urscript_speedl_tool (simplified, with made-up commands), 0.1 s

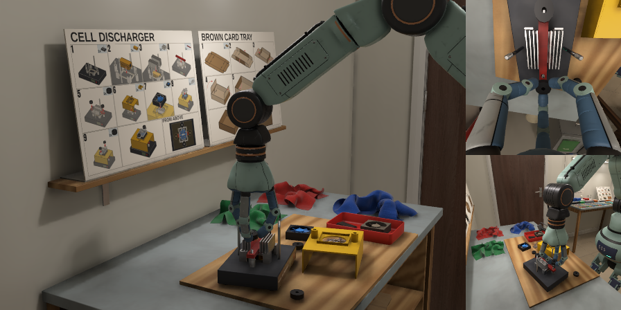R 33 378 1094, 0 100 -1, 68 -1 -73, 20, tips 0 -18 145, 16 9 146, -16 9 146. Base. Camera 495, 0 20 98, 100 1 0

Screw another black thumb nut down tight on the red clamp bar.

speedl(in_tool([0.000, 0.000, 0.019, 0.00, 0.00, 0.00]), a=5)
rq_move(246)
set_thumb([0.000, 0.000, 0.000])
set_index([0.000, 0.000, 0.000])
set_middle([0.000, 0.000, 0.000])
set_base([0.000, 0.000, 0.00])
